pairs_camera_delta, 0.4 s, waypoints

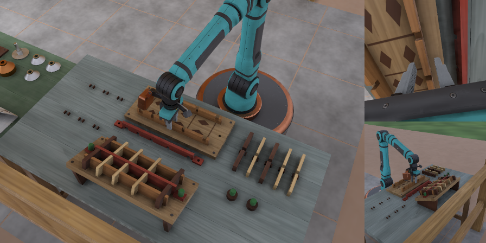R -42 5 1367, 0 59 81, -47 71 -52, 36. Camera 1175, 0 -59 -81

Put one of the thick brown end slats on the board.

position x=+92 y=+13 z=-45 rotation rx=+0.0 ry=-16.6 rz=-23.0
